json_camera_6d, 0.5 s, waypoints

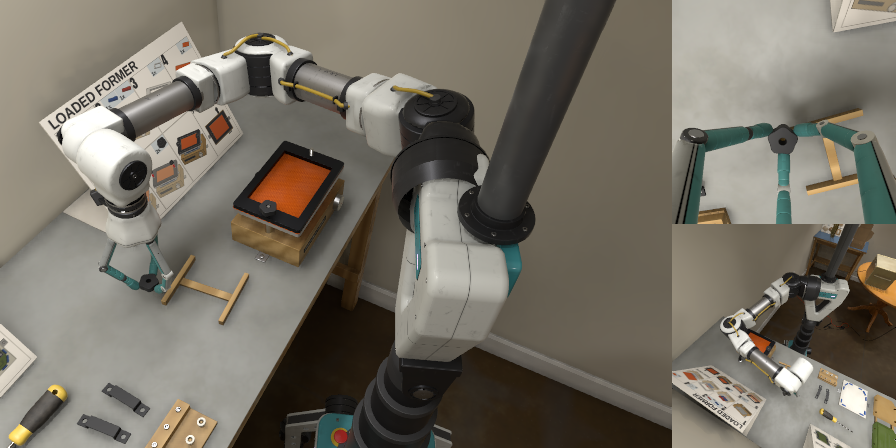R -343 105 1008, -9 66 75, 90 -26 34, 30, tips 0 -22 198, 17 10 199, -19 11 199. Base. Camera 930, 9 -65 -75
{"arm": {"position": [-0.343, 0.105, 1.008], "rotation": [-0.419, -0.706, 0.570, 0.903, -0.260, 0.342], "gripper": 0.030, "thumb": [0.000, -0.022, 0.198], "index": [0.017, 0.010, 0.199], "middle": [-0.019, 0.011, 0.199]}, "base": [0.000, 0.000, 0.000]}

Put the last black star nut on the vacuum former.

{"arm": {"position": [-0.238, -0.019, 1.048], "rotation": [-0.971, -0.222, 0.090, 0.226, -0.720, 0.657], "gripper": 0.015, "thumb": [0.000, -0.013, 0.196], "index": [0.004, 0.002, 0.195], "middle": [-0.006, 0.003, 0.194]}, "base": [0.000, 0.000, 0.000]}
